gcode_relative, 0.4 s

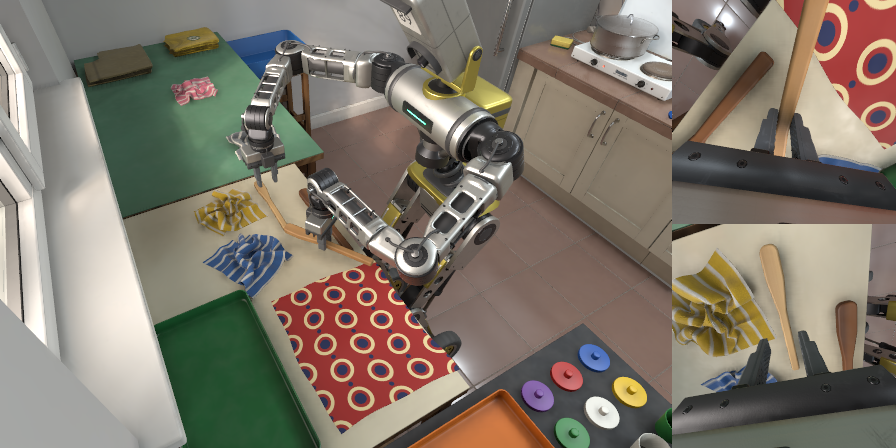R 436 -239 104, 0 0 -100, -100 1 0, 37. L 382 18 51, -1 0 -100, 84 54 -1, 18. Base. Camera 734 707 919, -34 -61 -72, -87 49 0

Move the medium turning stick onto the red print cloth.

T2 G91 G1 X6.5 Y64.7 Z2.8 A0.5 B0.0 C15.4 S0.0
